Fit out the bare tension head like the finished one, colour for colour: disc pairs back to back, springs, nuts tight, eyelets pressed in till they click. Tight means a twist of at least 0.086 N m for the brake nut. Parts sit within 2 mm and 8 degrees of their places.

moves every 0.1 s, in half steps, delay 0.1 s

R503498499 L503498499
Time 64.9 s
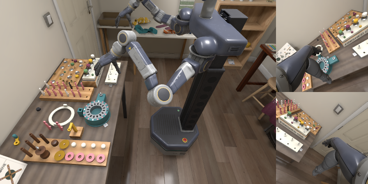C547 R472623536500600500400500501096t515488623i521606624m504606625r487607622l472604602e544618578 L458634409500600500600500499096t515512623i521394624m504394625r487393622l472396602e524625356

B500499501
B500495505
B500489511
B501483516
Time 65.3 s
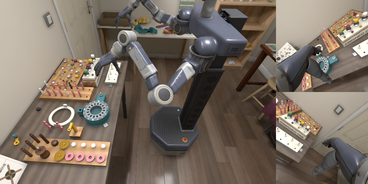C547 R471622535500600500400500500096t515488623i521606624m504606625r487607622l472604602e544618579 L458634409500600500600500500096t515512623i521394624m504394625r487393622l472396602e524625356

B501478521
B501473526
B502468531
B502464535
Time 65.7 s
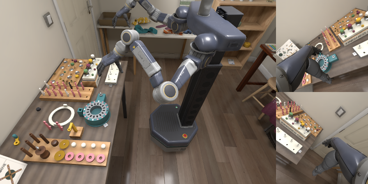C547 R465622537500600500400500493096t515488623i521606624m504606625r487607622l472604602e536618584 L462634410500600500600500507096t515512623i521394624m504394625r487393622l472396602e531625361

B502459539
B503455544
B504451548
B504448551
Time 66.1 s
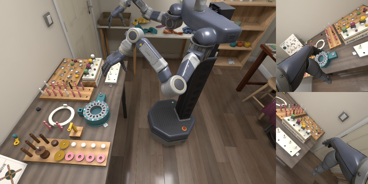C547 R455622538500600500402500480096t515488623i521606624m504606625r487607622l472604602e520618594 L468634412500600500598500519096t515512623i521394624m504394625r487393622l472396602e542625371

B504444554
B504441557
B505438560
B505436562
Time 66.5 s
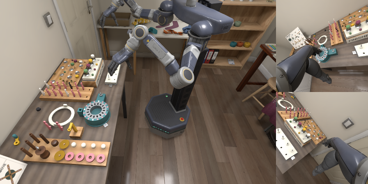C547 R441622538500600500407500464096t515488623i521606624m504606625r487607622l472604602e496618603 L475634415500600500593500536096t515512623i521394624m504394625r487393622l472396602e554625388

B505434564
B505433566
B506432567
B506432567
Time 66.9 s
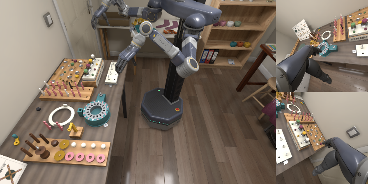C547 R426622535500600500416500446096t515488623i521606624m504606625r487607622l472604602e467618609 L483634421500600500584500554096t515512623i521394624m504394625r487393622l472396602e566625410

B506431567
B506431567
L502500501 B506432566
B506434565
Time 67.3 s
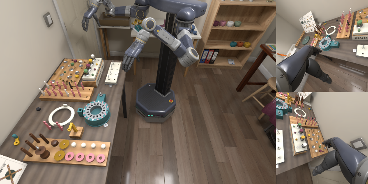C547 R410622528500600500429500430096t515488623i521606624m504606625r487607622l472604602e435618609 L490634429500600500571500570096t515512623i521394624m504394625r487393622l472396602e574625434

B505435564
B505436562
B505439559
B505442557
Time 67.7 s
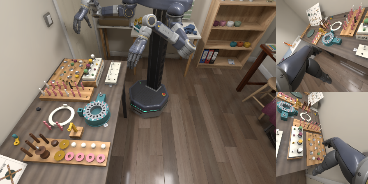C547 R397622518500600500444500417096t515488623i521606624m504606625r487607622l472604602e405618603 L494634437500600500557500582096t515512623i521394624m504394625r487393622l472396602e576625459

B504445554
B503448551
B503451547
B503455543
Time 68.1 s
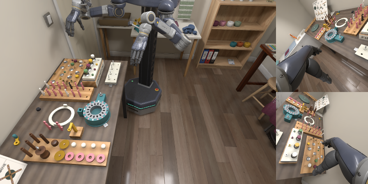C547 R388623509500600500458500409096t515488623i521606624m504606625r487607622l472604602e382618593 L497634444500600500542500591096t515512623i521394624m504394625r487393622l472396602e574625480

B502460539
B502465535
B502469530
B501474525
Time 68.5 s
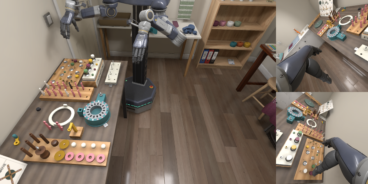C547 R382623501500600500469500405096t515488623i521606624m504606625r487607622l472604602e365618584 L498634450500600500531500595096t515512623i521394624m504394625r487393622l472396602e570625495

B501479520
B501485515
B500490510
hold
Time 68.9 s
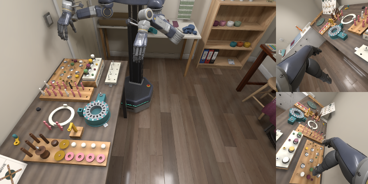C547 R379623497500600500474500403096t515488623i521606624m504606625r487607622l472604602e357618578 L498634452500600500526500597096t515512623i521394624m504394625r487393622l472396602e567625502

hold
hold
hold
hold
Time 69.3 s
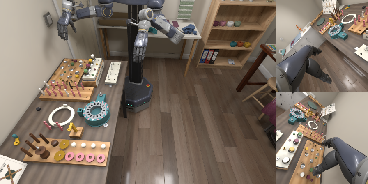C547 R380622497500600500475500403096t515488623i521606624m504606625r487607622l472604602e356618578 L499634453500600500526500597096t515512623i521394624m504394625r487393622l472396602e567625503

hold
hold
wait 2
Rm500497500
Ri498500500m500480498r500487501l500497502
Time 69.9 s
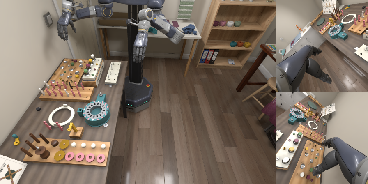C547 R380622497500600500474500403096t515488623i521606624m504606625r487607622l472604602e356618578 L499634452500600500526500597096t515512623i521394624m504394625r487393622l472396602e567625503

Ri496500500m501453483r500460494l502476507
Ri495500500m502445459r502440468l506444494
Rm502463455r503451451l507440465
Ri498500500m501486469r503478455l504465454
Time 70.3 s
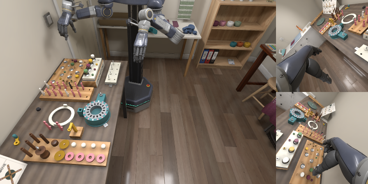C547 R380622497500600500474500403079t515488623i517606624m505557606r487562612l474573609e356618578 L499634452500600500526500597096t515512623i521394624m504394625r487393622l472396602e567625503

Rl501493468
Rl500501487
Rt500501500i500498500r500500497l501501495
R496512500500506500500t500510501i500490501
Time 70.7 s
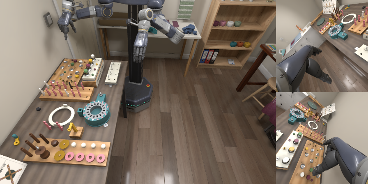C547 R380622497500600500474500403072t515488623i515605624m506543575r490540568l478539563e356618578 L499634452500600500526500597096t515512623i521394624m504394625r487393622l472396602e567625503

R489528499500514500500t500514501i500487501
R481548497500522500500t500514499i500485494
R475564495500530500500t500512493i500486487
R473572494500534500500t500513485i500488484
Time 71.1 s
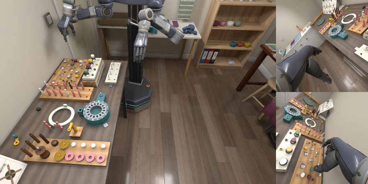C547 R377629496500600500465501406050t515502624i515590624m506543575r490540566l479539560e357621579 L499634453500600500526500597096t515512623i521394624m504394625r487393622l472396602e567625503

R472574494499536502500t501510485i500497492e504534509
R473574494499536502500t500504491i500498495e505532507
R473572494500534500500t499502498i500498499m500500499e508530498
R473572492500534500500t499499500i500499499e509532496
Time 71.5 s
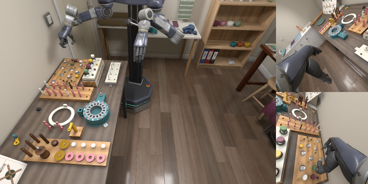C547 R371645494500600500441500419031t516515608i516579609m506543575r490540566l479539560e358629581 L499634452500600500526500597096t515512623i521394624m504394625r487393622l472396602e567625503

R473574492499536502500t500503499i500497499l500500499e511532492
R473574494499536502500t500500499i500500499e514536492
R475574495500534500500t501500499e516536488
R478576495500534500500t501500499e515530485
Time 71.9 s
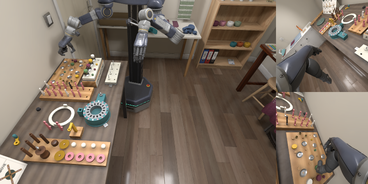C547 R364662492500600500422500438028t515517608i516576608m506543574r490540566l479539559e360637580 L499634452500600500526500597096t515512623i521394624m504394625r487393622l472396602e567625503

R481576497499536502500e517530482
R488576498499536502500e521532479
R489578499500536500500e522534480
R494568499500530500500e521528479
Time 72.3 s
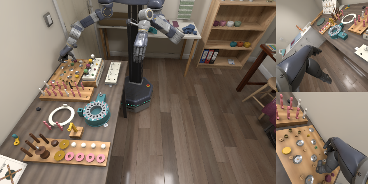C547 R360679491500600500408500461029t516517607i516578607m506543574r490540566l479539559e364644577 L499634452500600500526500597096t515512623i521394624m504394625r487393622l472396602e567625503

R499556502500522500500
R501534503499512502500
R501514503
R502502501500500500500
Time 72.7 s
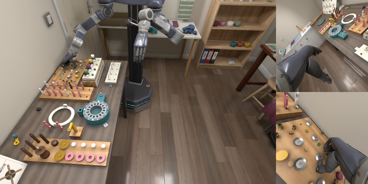C547 R359692491500600500403500477029t516517607i516578607m506543574r490540566l479539559e367649574 L499634452500600500526500597096t515512623i521394624m504394625r487393622l472396602e567625503

hold
hold
hold
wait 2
R500496504
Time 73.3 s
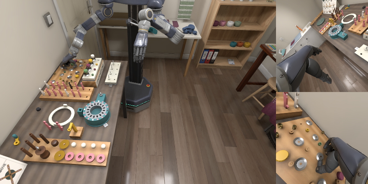C547 R359692491500600500403500478029t516517607i516578607m506543574r490540566l479539559e368650574 L499634452500600500526500597096t515512623i521394624m504394625r487393622l472396602e567625503

hold
hold
R504496509
R505498516
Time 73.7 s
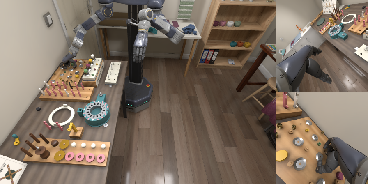C547 R359692491500600500403500477029t516517607i516578607m506543574r490540566l479539559e368650574 L499634452500600500526500597096t515512623i521394624m504394625r487393622l472396602e567625503

R504510514
R502522505
R502520501
R502512501
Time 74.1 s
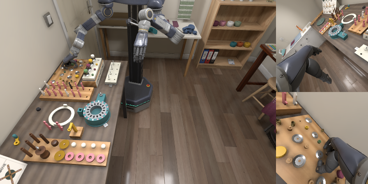C547 R360695493500600500403500477029t516517607i516578607m506543574r490540566l479539559e368651576 L499634453500600500526500597096t515512623i521394624m504394625r487393622l472396602e567625503

R500506500
R499504502
R501506503
R501506503
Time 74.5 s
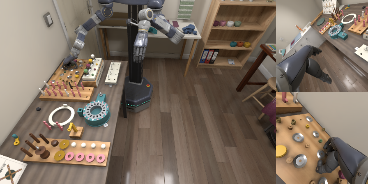C547 R359697493500600500403500477029t516517607i516578607m506543574r490540566l479539559e369652576 L499634452500600500526500597096t515512623i521394624m504394625r487393622l472396602e567625503

hold
hold
Rt499499500
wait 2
R501502503
R501500503
hold
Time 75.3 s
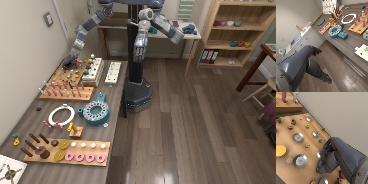C547 R359697493500600500403500478029t516517607i516578607m506543574r490540566l479539559e369652576 L499634452500600500526500597096t515512623i521394624m504394625r487393622l472396602e567625503

Ri500500501
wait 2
Rt501505500i501495500
hold
Ri500495500
Rt500503500i500495500
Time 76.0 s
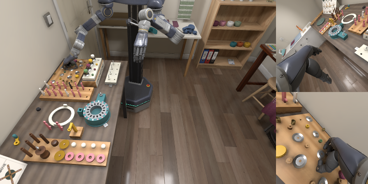C547 R359697493500600500403500478024t516520607i517575608m506543574r490540566l479539559e369652576 L499634452500600500526500597096t515512623i521394624m504394625r487393622l472396602e567625503

R504500502i500495500
Ri500495500
Rt501501499i501495500
Rt501503499i501495500
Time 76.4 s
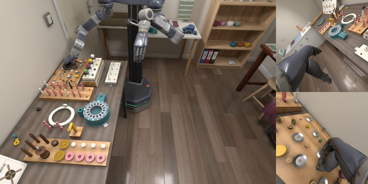C547 R360697493500600500403500478019t516523607i517569607m506543574r490540566l479539559e369653576 L499634452500600500526500597096t515512623i521394624m504394625r487393622l472396602e567625503

Rt501504500i501495500
Rt500501500i500499500
Rt500503498i500496498m501500498r500501498l500500498
Rt500503498m501500497r500500497
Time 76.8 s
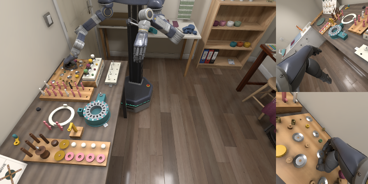C547 R360697493500600500403500478017t517523607i517567608m506543574r490540566l479539559e369652576 L499634453500600500526500597096t515512623i521394624m504394625r487393622l472396602e567625503

R501496503t500504498i501495498m500500497r500500497l501500497
R501488503t500504499m500500497r500500497e494488494
R499470502t500503499i501495499m500500497r500500497l500500498
R499452502t499502499i500496499m500500497l500500498
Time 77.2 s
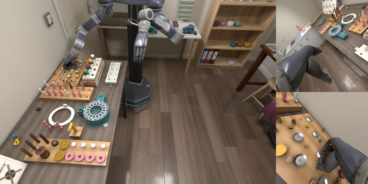C547 R360696493500600500403500477017t517524607i517568608m506543570r490540562l479539556e368652576 L499634452500600500526500597096t515512623i521394624m504394625r487393622l472396602e567625503

R502432501500498500500m500501498r499501498l500501499
R502410501500492500500e482460488
R511408497500486500500t500502499r500501500e483458486
R528418490500482500500e488462480
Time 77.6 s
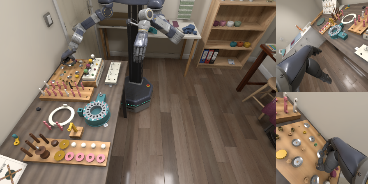C547 R360681493500600500403500475017t517524607i517568608m506544567r490541560l479540554e365646575 L499634452500600500526500597096t515512623i521394624m504394625r487393622l472396602e567625503

R556442481500478500500e499474468
R580472471500478500500e511486456
R595492463500478500500e520494447
R600496464500478500500e525496443
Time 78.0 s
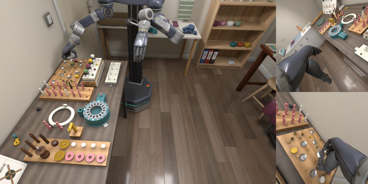C547 R371669489500600500408500460017t517524607i517568608m506544567r490541560l479540554e365640569 L499634453500600500526500597096t515512623i521394624m504394625r487393622l472396602e567625503

R600496464500478500500e527494442
R598496463500478500500e532494442
R597498464500478500500e536494442
R597498464500478500500e538492443
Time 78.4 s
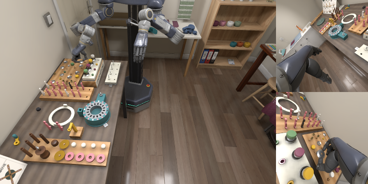C547 R393668480500600500416500445017t517524607i517568608m506544567r490541560l479540554e371639556 L499634452500600500526500597096t515512623i521394624m504394625r487393622l472396602e567625503

R602500465501476498500e543492443
R601498462498476499500e546490445
R605498462498476499500i501494498m500500501e550490447
R605498462500476500500t500502499m500499500e557490447
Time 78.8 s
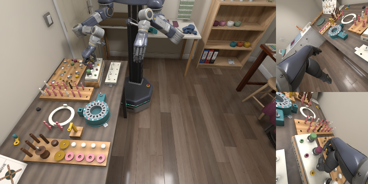C547 R413668472500600500427500432017t517525606i517569609m506544567r490541560l479540554e380636544 L498634453500600500526500597096t515512623i521394624m504394625r487393622l472396602e567625503

R610498462501476498500m500500499r499501499l500500499e560488449
R607498463500476500500t500502499i501494498m500500498r499501498e562488454
R584518471498476499500t501502500i501495499m500501498l500501498e548500471
R548554483498478499500t500503500r500501498e523522496
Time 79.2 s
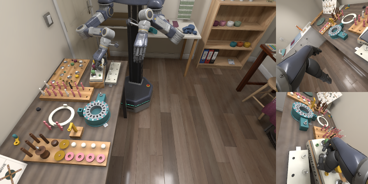C547 R436667463500600501439500420012t517527605i518564607m506544566r490542559l478541554e393634533 L499634452500600500526500597096t515512623i521394624m504394625r487393622l472396602e567625503

R516572495498482499500t500503501i500497501m500499509r500498507l501498506e503534511
R500556500498488499500t500504501i500497501m500499509
R496524503t500504501i500496501
Rt500504500i500496500r500500502l500500502
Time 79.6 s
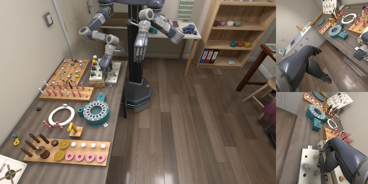C547 R443680460500600500451500413006t517531606i518560607m506543573r490540564l479539558e395639533 L499634452500600500526500597096t515512623i521394624m504394625r487393622l472396602e567625503

R501498503t500503500i500495500
Rt500503500i500495500
Rt500503500i500495500
Rt500503500i500496500
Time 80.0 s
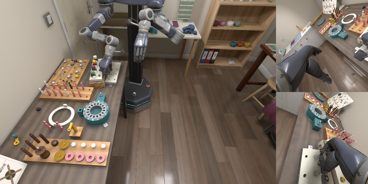C547 R443680461500600500451500413000t517535607i519555608m506543574r490540566l479539560e395639534 L499634452500600500526500597096t515512623i521394624m504394625r487393622l472396602e567625503

Rt500503500
Rt500503500
Rt500505499
Rt500505499i500499499
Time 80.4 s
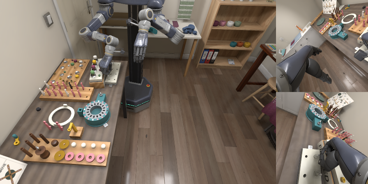C547 R443680460500600500451500413000t517538607i519552608m506543574r490540566l479539560e395639534 L499634452500600500526500597096t515512623i521394624m504394625r487393622l472396602e567625503

Rt501502498i501497498m500500499l500500499
Rm500500497r500500497l500500498
Rl501500497
Rt500502499m500500497r500500497
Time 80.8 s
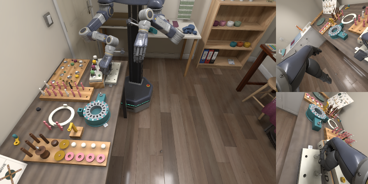C547 R443680460500600500451500413000t518540606i520551608m507544573r490540565l478539559e395639534 L499634452500600500526500597096t515512623i521394624m504394625r487393622l472396602e567625503

Rm500500497r500501498l501501498
Rr500501498
Rl500501499
hold
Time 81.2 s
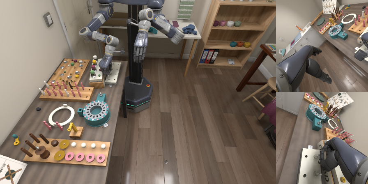C547 R443680460500600500451500413000t517539606i520551608m507544569r490541562l479540556e395639534 L499634452500600500526500597096t515512623i521394624m504394625r487393622l472396602e567625503

Rl500500499
hold
hold
Rt500502499m500500499
